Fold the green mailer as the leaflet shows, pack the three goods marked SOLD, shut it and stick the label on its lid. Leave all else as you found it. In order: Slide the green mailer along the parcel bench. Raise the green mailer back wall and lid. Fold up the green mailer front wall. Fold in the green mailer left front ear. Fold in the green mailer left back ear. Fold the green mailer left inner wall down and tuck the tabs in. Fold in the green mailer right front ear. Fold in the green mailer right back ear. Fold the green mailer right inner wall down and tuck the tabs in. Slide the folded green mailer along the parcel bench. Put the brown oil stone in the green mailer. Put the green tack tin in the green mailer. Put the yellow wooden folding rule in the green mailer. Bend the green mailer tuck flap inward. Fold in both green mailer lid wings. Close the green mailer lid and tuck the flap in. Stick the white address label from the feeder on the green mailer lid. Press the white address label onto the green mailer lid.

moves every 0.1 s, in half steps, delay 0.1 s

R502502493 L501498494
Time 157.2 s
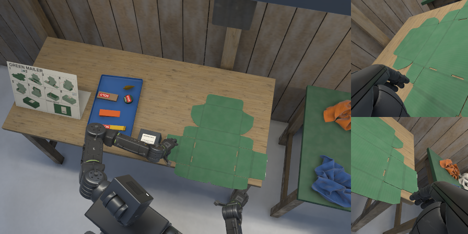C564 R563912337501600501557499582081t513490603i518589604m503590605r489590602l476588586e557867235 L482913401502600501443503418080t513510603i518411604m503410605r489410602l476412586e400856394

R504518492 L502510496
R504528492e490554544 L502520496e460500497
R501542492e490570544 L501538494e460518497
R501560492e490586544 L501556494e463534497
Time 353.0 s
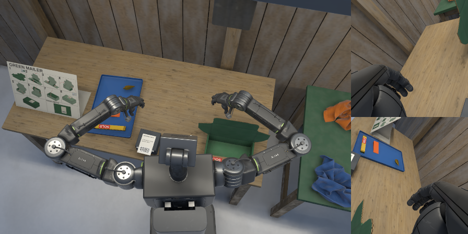C564 R543858437500600500427500568062t513502605i517576606m504577605r489577602l477578591e620829374 L443858433500600500432500427048t513491604i517430605m504431605r489430602l477429592e372819366

hold
hold
R504500492 L500506493500498500500m500499500r500499500l500499500 B500500500
L471540504500488500500t500501500i500499500m500498500r500498500l500498500
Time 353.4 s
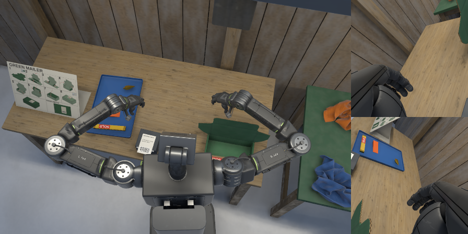C564 R543858438500600500427500569062t513502605i517576606m504577605r489577602l477578591e620829373 L443859434500600500432500427048t513491604i517430605m504431605r489430602l477429592e372819366

L436582515500474500500
L411614521500464500500
L401626521500460500500i500499500
L398630520501460502500
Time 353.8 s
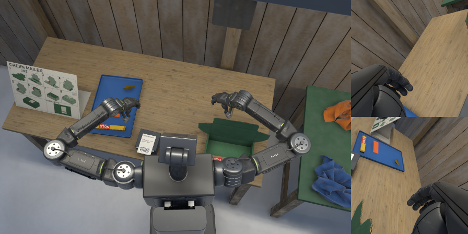C564 R543858438500600500427500568062t513502605i517576606m504577605r489577602l477578591e619829374 L435869436501600500440500420050t513492604i517430605m504429605r489428602l477427592e371822361

L398630520501460502500
L398632520501460502500
L399632522500460503500
L401628521501462502500
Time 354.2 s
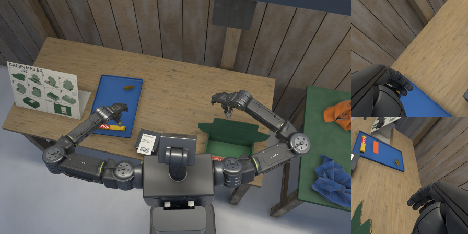C564 R542858437500600500427500568062t513502605i517576606m504577605r489577602l477578591e619829374 L418890440501600500459500409050t513492604i517429605m504429605r489428602l477427592e369826356

L403624519501464502500
L406618517501466502500e516534543
L413614514501470502500e520540547
L429608512500476503500
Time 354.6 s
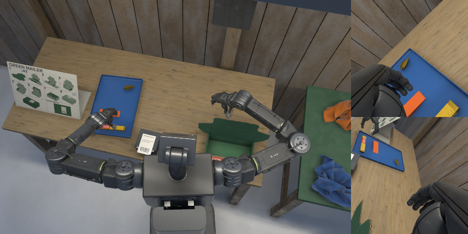C564 R542858438500600500427500568062t513502605i517576606m504577605r489577602l477578591e619829374 L401910444501600499479500402050t513492604i517429605m504429605r489428602l477427592e370831358

R505502496 L446604507500480500500
L470600502
L489590498
L504564495
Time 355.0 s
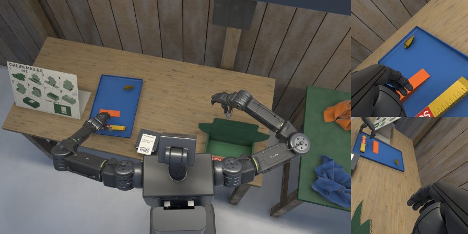C564 R542858437500600500427500568062t513502605i517576606m504577605r489577602l477578591e619829373 L390927446501600499491499400050t513492604i517429605m504429605r489428602l477427592e373837363

L508534494
hold
hold
hold
